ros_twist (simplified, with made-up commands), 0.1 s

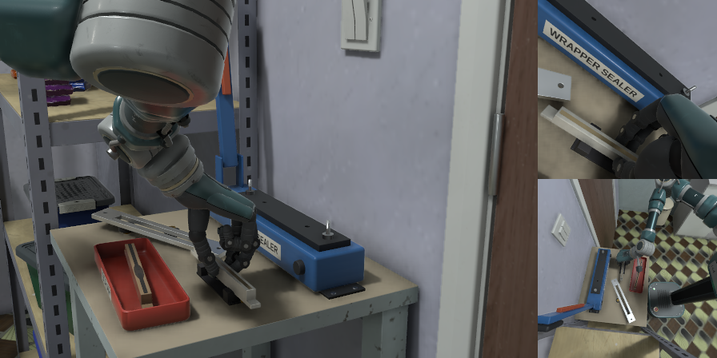R 486 -139 29, 0 0 -100, 99 -11 0, 8, tips 15 35 124, 23 58 125, 6 58 125, -10 40 62, -21 40 56. Base. Camera 117 -815 350, 53 81 -26, 84 -55 -1

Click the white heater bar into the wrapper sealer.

twist: {linear: {x: 0.000, y: 0.000, z: 0.000}, angular: {x: 0.00, y: 0.00, z: 0.00}}
gripper: {position: 0.000}
thumb: {thumb_x: 0.000, thumb_y: 0.000, thumb_z: 0.000}
index: {index_x: 0.000, index_y: 0.000, index_z: 0.000}
middle: {middle_x: 0.000, middle_y: 0.000, middle_z: 0.000}
ring: {ring_x: 0.000, ring_y: -0.001, ring_z: -0.013}
little: {little_x: 0.000, little_y: 0.000, little_z: 0.000}
cmd_vel: {linear: {x: 0.000, y: 0.000}, angular: {z: 0.00}}
